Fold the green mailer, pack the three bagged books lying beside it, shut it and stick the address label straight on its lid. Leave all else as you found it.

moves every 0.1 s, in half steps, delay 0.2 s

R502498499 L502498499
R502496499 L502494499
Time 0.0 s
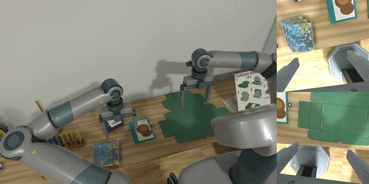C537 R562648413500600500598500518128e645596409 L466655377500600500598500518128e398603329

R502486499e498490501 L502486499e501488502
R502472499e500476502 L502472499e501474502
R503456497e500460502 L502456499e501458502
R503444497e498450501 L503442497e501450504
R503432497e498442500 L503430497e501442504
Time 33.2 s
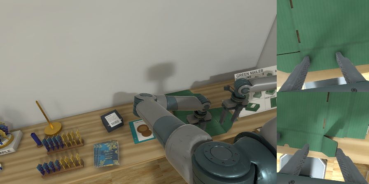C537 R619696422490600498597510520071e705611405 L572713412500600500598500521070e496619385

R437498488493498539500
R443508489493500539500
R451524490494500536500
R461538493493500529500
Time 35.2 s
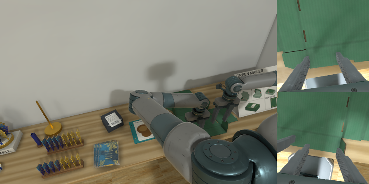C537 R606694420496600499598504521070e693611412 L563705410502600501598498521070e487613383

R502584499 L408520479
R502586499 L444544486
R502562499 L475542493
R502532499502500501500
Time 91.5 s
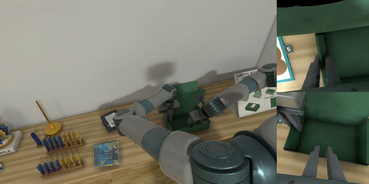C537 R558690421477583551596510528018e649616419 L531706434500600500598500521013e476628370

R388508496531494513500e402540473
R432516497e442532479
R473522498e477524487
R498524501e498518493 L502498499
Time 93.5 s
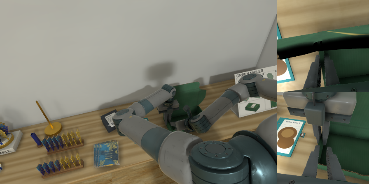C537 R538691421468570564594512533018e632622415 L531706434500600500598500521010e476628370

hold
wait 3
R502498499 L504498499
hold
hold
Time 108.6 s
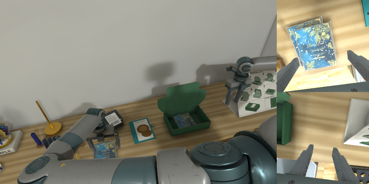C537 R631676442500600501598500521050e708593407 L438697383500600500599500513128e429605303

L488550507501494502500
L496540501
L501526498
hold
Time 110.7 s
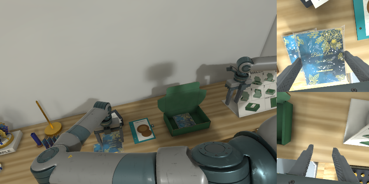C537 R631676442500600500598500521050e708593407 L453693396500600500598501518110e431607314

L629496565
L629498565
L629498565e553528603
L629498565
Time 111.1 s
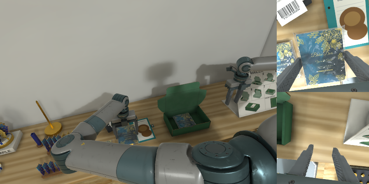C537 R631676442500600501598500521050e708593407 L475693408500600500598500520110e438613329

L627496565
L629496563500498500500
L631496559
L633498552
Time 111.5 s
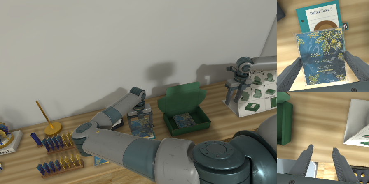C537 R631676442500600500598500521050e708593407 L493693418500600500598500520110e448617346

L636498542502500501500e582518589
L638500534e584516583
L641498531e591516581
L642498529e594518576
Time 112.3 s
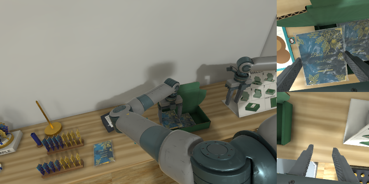C537 R631676442500600500598500521050e708593407 L540694431499600500598501520110e477623373

L632498524e613508554
L593498517
L548498508
hold
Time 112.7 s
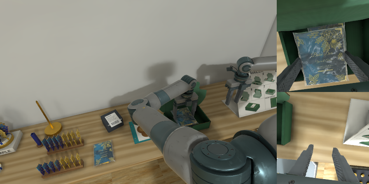C537 R631677442500600500598500521050e708593407 L562694436499600500598501520110e495625382

hold
hold
hold
hold
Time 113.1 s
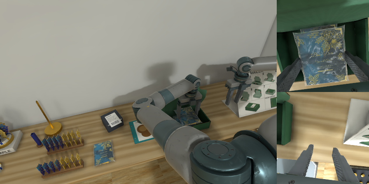C537 R631676442500600500598500521050e708593407 L563694436500600500598500520110e496625383

hold
hold
L497498497
hold
hold
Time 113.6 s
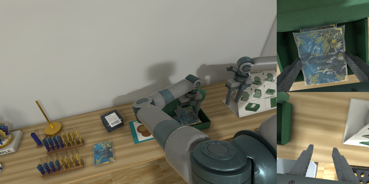C537 R631676442500600500598500521050e708593407 L563694436500600500598500520110e496625383

hold
L496514507
L493532517
L493556517498498499500
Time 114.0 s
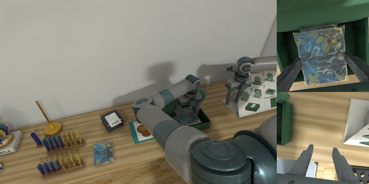C537 R631676442500600500598500521050e708593407 L563695436500600500598500520110e497625383

L495568509
L498564501
L499550498
L499528498
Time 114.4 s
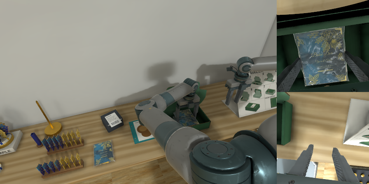C537 R631677442500600500598500521050e708593407 L562706439500600499598500521110e500630382

hold
hold
hold
L499500498500500500518
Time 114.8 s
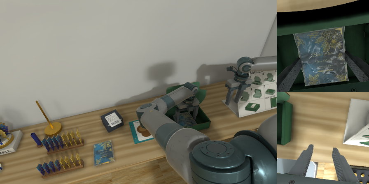C537 R631676442500600501598500521050e708593407 L563709439500600500598500521110e500632381

hold
hold
hold
L499490498
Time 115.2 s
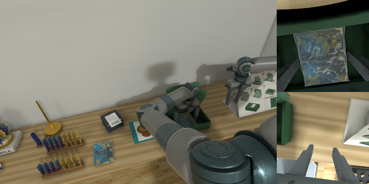C537 R631676442500600500598500521050e708593407 L562709439500600500598500521128e500632381

L499450496
L493410494501502498500e478456512
L463400485e449450504
L426422476e423458486
L391456468
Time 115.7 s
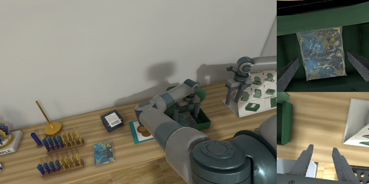C537 R631676442500600500598500521050e708593407 L560697438500600500598500520128e496627382

L372480466
L363494464
L361500463
L359500463
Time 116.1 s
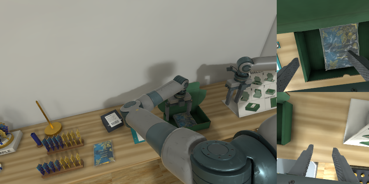C537 R631676442500600500598500521050e708593407 L539693432501600500598499520128e479623374

L359500463e408482431
L359500461e413480428
L360500459e418478426
L363500455e423482421
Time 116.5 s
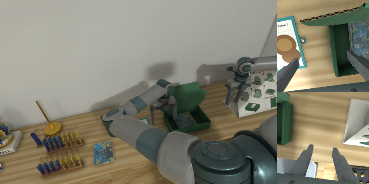C537 R631676442500600500598500521050e708593407 L515693426501600500598499520128e462621362

L365502450500498500500e428482418
L366502444e431480415
L368502440
L368500440499498502500
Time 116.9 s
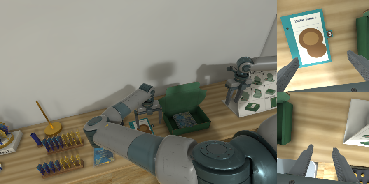C537 R631676442500600500598500521050e708593407 L492694418501600500598499521128e449618348

L370500439
L370502439499496502500
L370502439
L370500439
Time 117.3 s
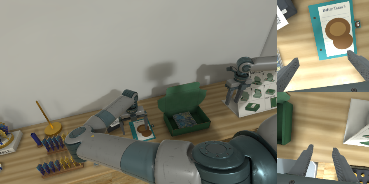C537 R631676442500600500598500521050e708593407 L470695408500600500598500522128e439614332

L370500439500498500500
L368502438e471470429
L370500439500496500500
L370500439
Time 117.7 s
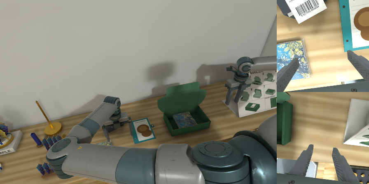C537 R631676442500600500598500521050e708593407 L448695398501600500597499523128e433610318

L378500441
L412500458
hold
hold
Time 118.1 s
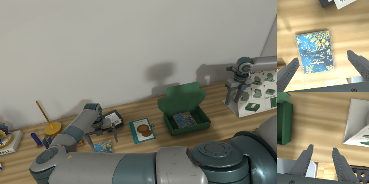C537 R631676442500600501598500521050e708593407 L429696390501600500597499524128e430606308

hold
L502496499
hold
hold
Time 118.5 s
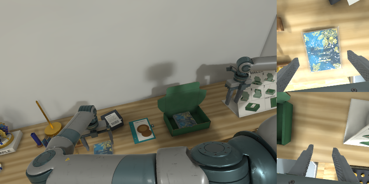C537 R631676442500600500598500521050e708593407 L429696390501600500597499525128e430605307

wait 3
L504530499
L504562499501498502500
L505580497
L502574499
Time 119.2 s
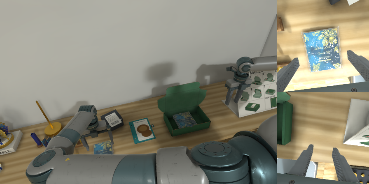C537 R631676442500600501598500521050e708593407 L429700390501600500597500525128e430607308

L502558499
L502546499
L503528497
hold
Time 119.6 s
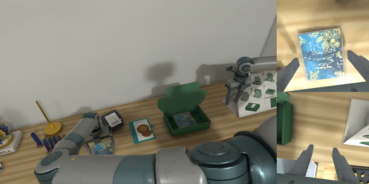C537 R631676442500600500598500521050e708593407 L429710390500600500597500525128e432612310

hold
hold
hold
L501498498500500500460
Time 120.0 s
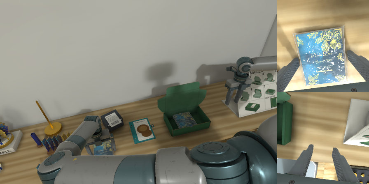C537 R631676442500600501598500521050e708593407 L429713389500600500597500525128e432613310

L501498498500500500460
L501496498500500500460
L501498498500500500490
L501478498500500500490
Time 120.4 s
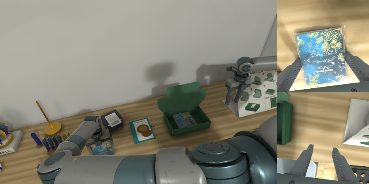C537 R631676442500600500598500521050e708593407 L429713389500600500597500525111e432613310

L502442499500500500490e492472498
L506408502
L515390505500502500500
L541404516
L576434533
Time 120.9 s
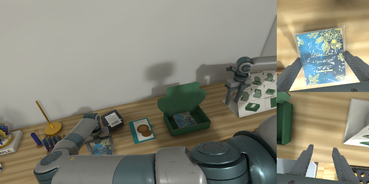C537 R631676442500600500598500521050e708593407 L429704390500600500597500525110e430607308

L605464546
L622484555500502500500
L627492556
L630496555501504498500e528524581
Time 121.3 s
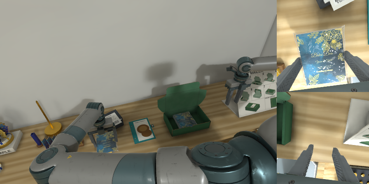C537 R631676442500600500598500521050e708593407 L444693396499600500597501524110e431607314

L630496555
L630496555
L627498556
L627496556500502500500
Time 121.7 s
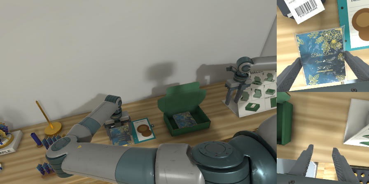C537 R631676442500600501598500521050e708593407 L466693406500600500597500523110e436612327

L627496556
L628496554500504500500e562526595
L630498555e566520595
L631498551
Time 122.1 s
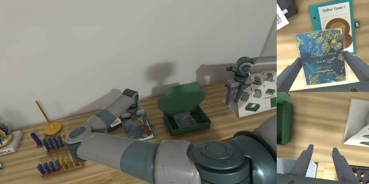C537 R631676442500600500598500521050e708593407 L484693415500600500598500522110e445617342

L632498547
L632498539
L634498533
L635498529
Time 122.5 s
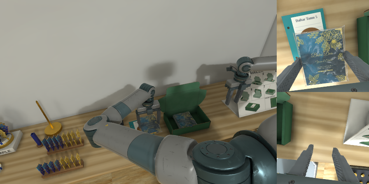C537 R631676442500600500598500521050e708593407 L506693423500600500598500521110e457620357

L636498528e590514577
L636500528e595512574
L636498528e600510571
L636498528e605512567
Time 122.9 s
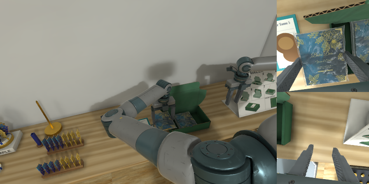C537 R631676442500600500598500521050e708593407 L529694429500600500598500521110e471623369

L636498526e609510561
L636498526e615508557
L613498521e599504546
L569498512
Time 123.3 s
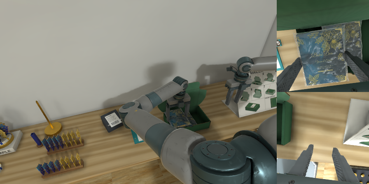C537 R631676442500600500598500521050e708593407 L552694434500600500598500521110e489624380

hold
hold
hold
hold
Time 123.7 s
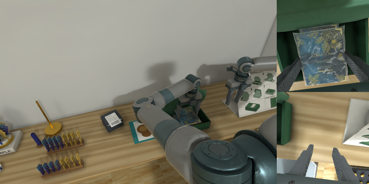C537 R631677442500600500598500521050e708593407 L563694436500600500598500521110e497625383

hold
hold
hold
L497498497
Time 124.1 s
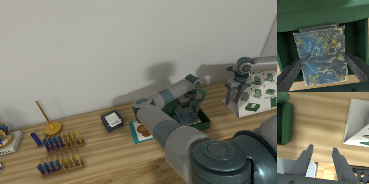C537 R631676442500600500598500521050e708593407 L563694436500600500598500521110e497625383

hold
hold
hold
L495510509
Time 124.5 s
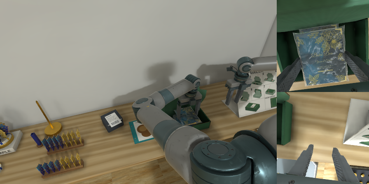C537 R631676442500600500598500521050e708593407 L563694436500600500598500521110e496625383

L492524519
L493542517
L495552509
L498550501
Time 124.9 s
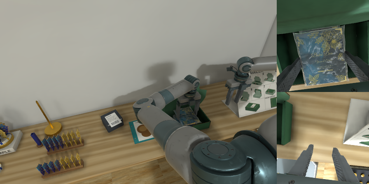C537 R631676442500600500598500521050e708593407 L562698439500600500598500521110e498626383

L496540499
L499524498
hold
hold
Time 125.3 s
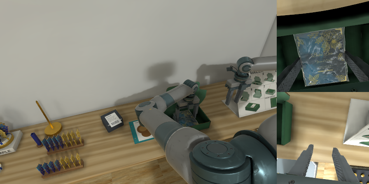C537 R631676442500600500598500521050e708593407 L562706439500600500598500521110e499630382

hold
R489490503498486499500 L499498498498502499518
R480484511497472497500 L499492496
R471476514497460497500 L497454491498510499500
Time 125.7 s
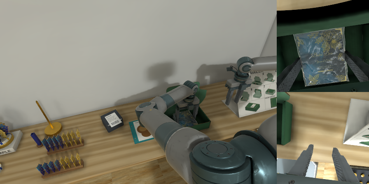C537 R631676442500600500597500524050e707593407 L562706439500600500598500520128e500630382

R468476516497458495500 L492412483500520500500
R468474516497456497500 L479394479500532500500e463442512
R470474516497456497500 L466404475498540501500
R470474516497456497500 L453422476495546503500
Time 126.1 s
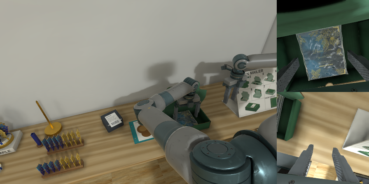C537 R626672445502600498588499547050e701591411 L561693437500600500600500508128e496625383

R470474518497458495500 L449436476494548505500
R470474518495458494500 L446442478494548505500
R470474518497458495500e450482523 L446444478494548505500
R470474516497456497500 L444444477494548505500
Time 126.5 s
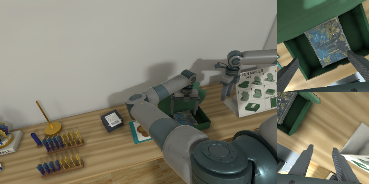C537 R622669448505600497575499566050e694589414 L553683434497600498599502484128e488617382

R470474516497456497500 L444444477494550507500
R470476516497456497500 L444444477494548507500
R470474518497456497500 L446444478494548505500
R470474516497458495500 L445446480494548505500
